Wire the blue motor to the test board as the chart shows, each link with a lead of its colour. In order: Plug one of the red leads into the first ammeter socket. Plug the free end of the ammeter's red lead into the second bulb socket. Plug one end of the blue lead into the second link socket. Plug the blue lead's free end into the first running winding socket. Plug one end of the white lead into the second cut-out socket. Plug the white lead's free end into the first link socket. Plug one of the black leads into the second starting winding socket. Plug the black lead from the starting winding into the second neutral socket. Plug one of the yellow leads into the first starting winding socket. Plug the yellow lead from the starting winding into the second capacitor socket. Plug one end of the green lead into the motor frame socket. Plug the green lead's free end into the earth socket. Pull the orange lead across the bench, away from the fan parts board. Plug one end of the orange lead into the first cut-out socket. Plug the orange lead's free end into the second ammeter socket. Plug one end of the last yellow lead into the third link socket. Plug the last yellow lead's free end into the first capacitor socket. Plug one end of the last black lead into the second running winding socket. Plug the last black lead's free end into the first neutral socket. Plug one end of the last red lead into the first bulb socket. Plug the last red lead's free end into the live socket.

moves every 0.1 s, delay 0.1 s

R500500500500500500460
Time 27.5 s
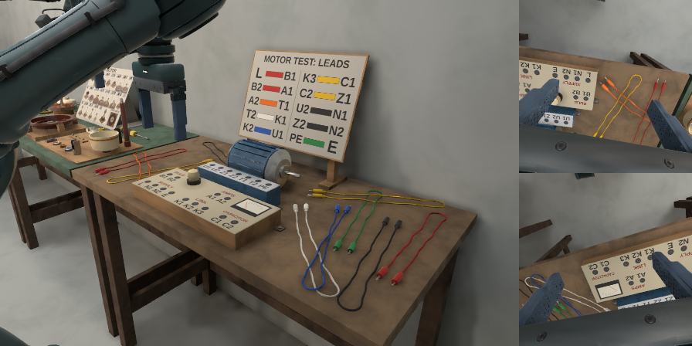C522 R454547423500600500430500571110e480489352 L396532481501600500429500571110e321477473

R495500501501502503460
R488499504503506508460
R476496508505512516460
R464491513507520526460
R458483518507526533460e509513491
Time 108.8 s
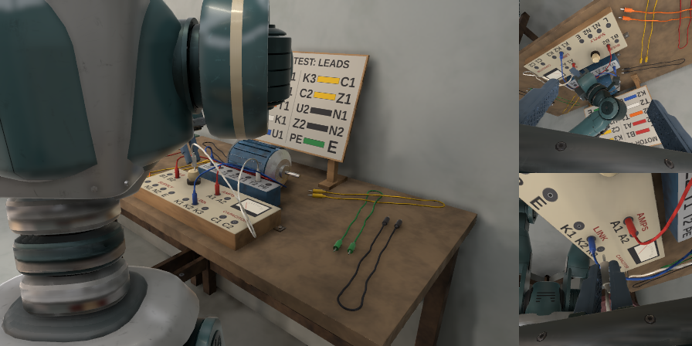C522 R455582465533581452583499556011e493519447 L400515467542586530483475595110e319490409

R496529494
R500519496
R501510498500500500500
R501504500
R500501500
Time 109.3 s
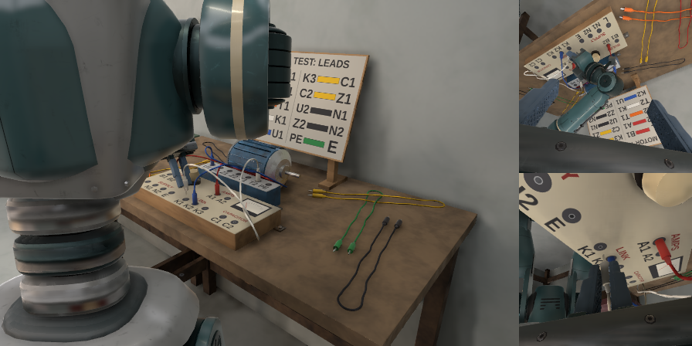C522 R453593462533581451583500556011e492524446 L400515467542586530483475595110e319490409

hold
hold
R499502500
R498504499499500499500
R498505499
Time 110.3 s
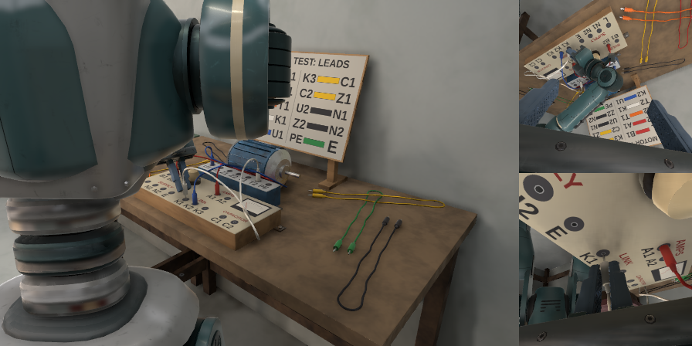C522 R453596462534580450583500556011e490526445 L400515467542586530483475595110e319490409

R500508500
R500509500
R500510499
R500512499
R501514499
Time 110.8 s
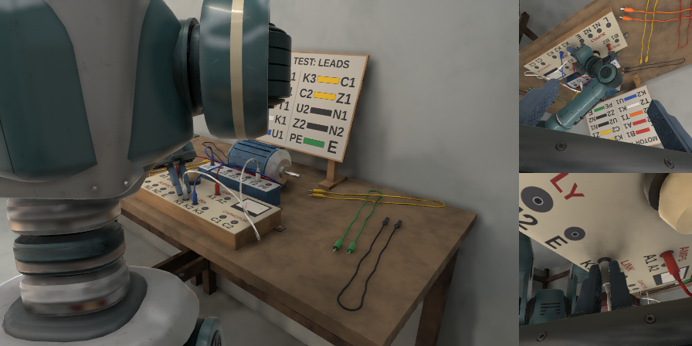C522 R453598462534580450583499556011e488528445 L400515467542586530483474595110e319490409

R500514499
hold
hold
R500509499e505499501
R500505499
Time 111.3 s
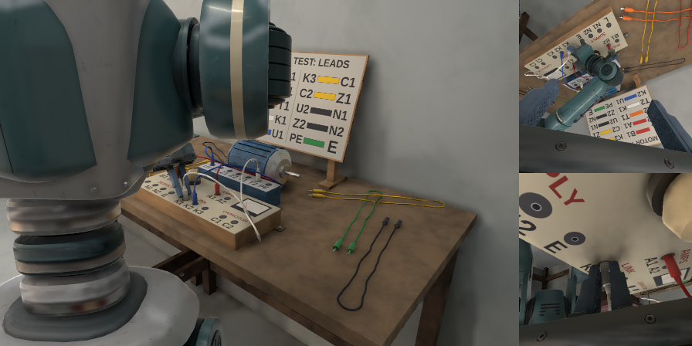C522 R453599462535579449583499556011e486529444 L400515466542586530483474595110e319490409

R500502499
R500501500
hold
hold
hold
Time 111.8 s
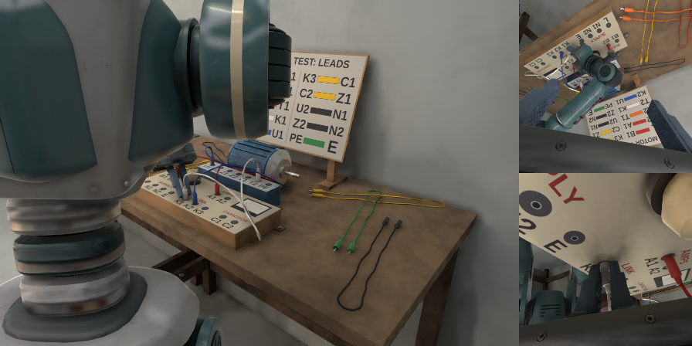C522 R453599462534580450583500556011e488528445 L400515467542586530483475595110e319490409

R500500500500501501510
R500500500500501501509
R500500500500500500500
hold
R499499501
R497493505
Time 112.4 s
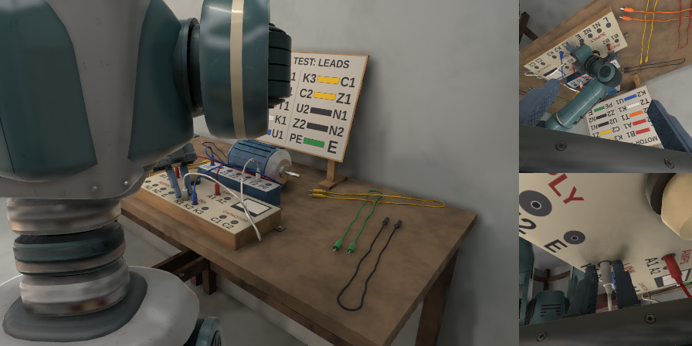C522 R453599462534580450583500556020e488528445 L400515467542586530483475595110e319490409

R493484510
R489466516
R490453518
R505454509503501498500e511470506
R523462498507503496500e542468509
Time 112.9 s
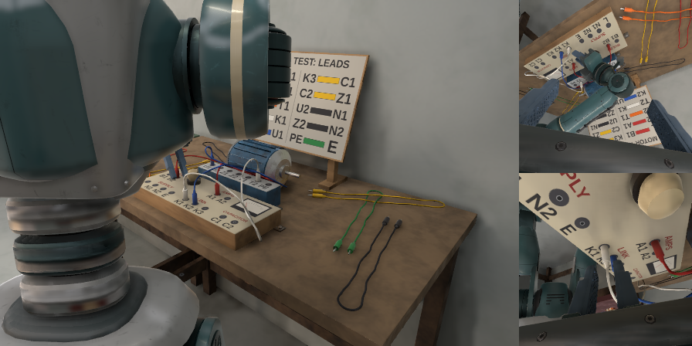C522 R449583469534580451583499556020e485519446 L400515467542586530483475595110e319490409

R538472492510505494500e556468507
R549483488514507493500
R556491485517508491500
R563496483519510491500e568478486
R567498482521511492500e567479479
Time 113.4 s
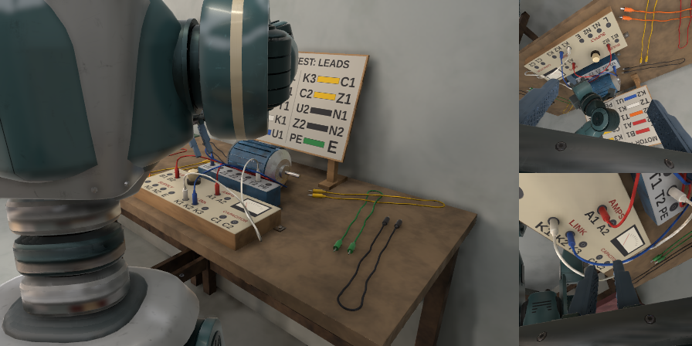C522 R473572464540586468587476543020e518504445 L400515467542586530483475595110e319490409

R568499482522511492500e565480472
R567500482522511493500e561484466
R568500482522511495500e559488459
R568499482522511496500e559495451
R568499482523511497500
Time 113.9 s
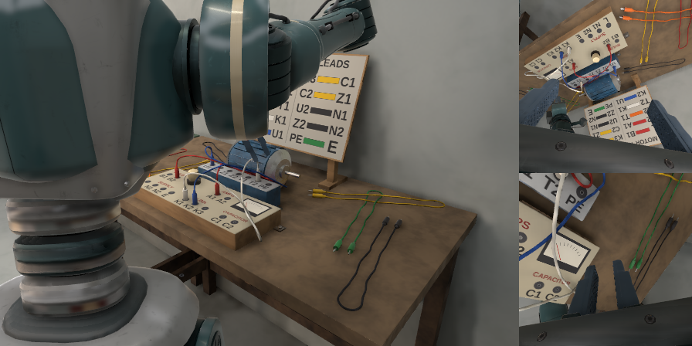C522 R506572456546589494589456513020e546497431 L400515467542586530483475595110e319490409

R567499482523510498500
R565499482523510499500
R563499482522510500500
R560501483521509501500
R558503484521508502500
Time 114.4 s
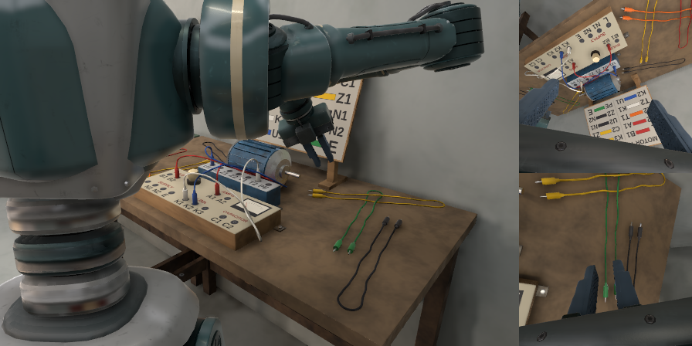C522 R542571447548585522587457476020e574504392 L400515467542586530483475595110e319490409

R559511485522509503500e498531408
R560522485523509504500
R553535488523508505500e486505440
R541547492523508506500e493492474
R527550496520506506500e501489501
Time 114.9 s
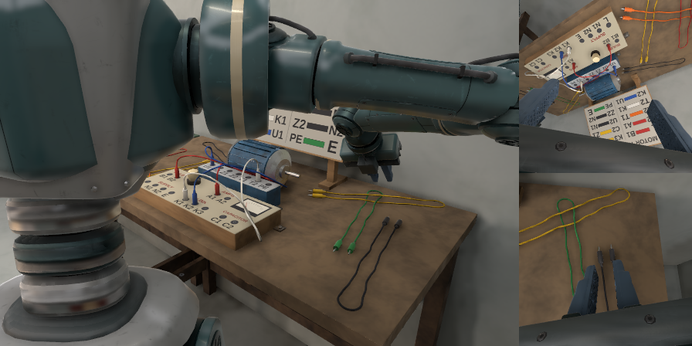C522 R574583439547572550583483447020e573516346 L400515467542586530483475595110e319490409

R514546498515504505500e506494518
R506534500509502504500e506499522
R502521501e505499519
R501510500
R501504500
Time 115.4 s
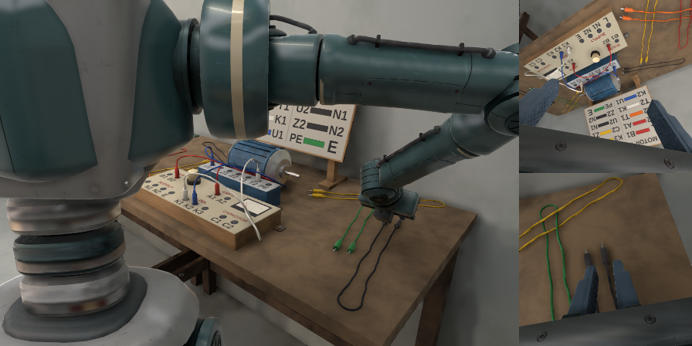C522 R580601439545565561581500441020e575514354 L400515467542586530483475595110e319490409

hold
R500500500
R500500500
R505501507500499500500
R511503516500498499500
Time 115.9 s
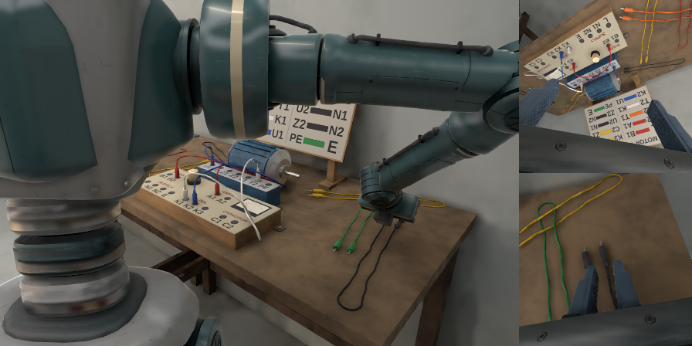C522 R581602440545565561581500441020e576514355 L400515467542586530483475595110e319490409

R514508521500498499500e505498528
R514515522500498500500
R510519515500498500500
R505517507500499500500
R501513501
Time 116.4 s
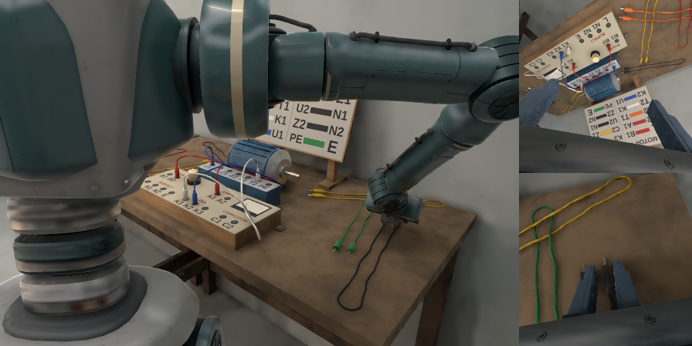C522 R587609449543564563583499444020e577514370 L400515467542586530483475595110e319490409

R500510499e500503508
R500506499e500503503
Re500501501
hold
hold
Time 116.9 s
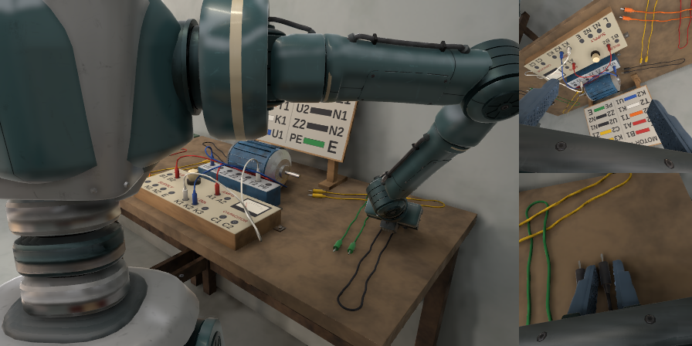C522 R587611449544564563583499444020e577515372 L400515467542586530483475595110e319490409

R499503499499500500480
hold
hold
hold
R502503498
R502498498
